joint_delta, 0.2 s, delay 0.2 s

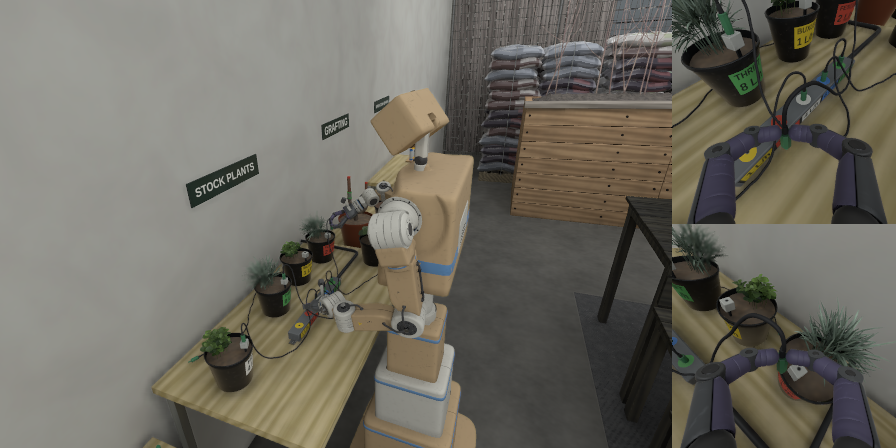R joints 16 32 20 76 -69 -16 103, 517 -386 222, 73 46 -51, 60 -79 16, 7, tips 0 -13 129, 0 10 131. L joints -14 -10 2 99 -40 -35 74, 378 65 112, 62 -57 -54, -70 -71 -6, 7, tips 0 13 130, 0 -10 131. Torso joints 656. Base. Camera -212 1092 983, 39 -82 -42, -91 -40 -5

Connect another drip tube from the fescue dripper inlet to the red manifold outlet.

R547495525320539620449493t500506496i500487493 L571508453305597732489493t500486491i500523484
